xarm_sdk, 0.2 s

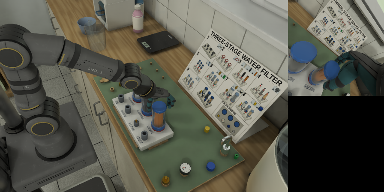R 444 -89 166, -1 0 -100, 98 -19 -1, 64, tips 12 1 104, 18 77 105, 4 77 105. Base. Camera 133 -571 822, 32 61 -72, 89 -46 -1
arm.set_servo_cartesian([443.5, -88.9, 165.9, -179.5, 0.1, 79.3])
arm.set_gripper_position(676)
arm.move_thumb(12.2, 0.7, 104.4)
arm.move_index(17.8, 77.5, 105.4)
arm.move_middle(3.7, 77.5, 105.3)
base.move(0.0, 0.0, 0.0)

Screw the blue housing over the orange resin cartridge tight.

arm.set_servo_cartesian([444.7, -89.4, 166.2, -179.6, 0.2, 99.0])
arm.set_gripper_position(682)
arm.move_thumb(11.8, 0.3, 104.4)
arm.move_index(17.8, 77.9, 105.3)
arm.move_middle(3.7, 77.6, 105.3)
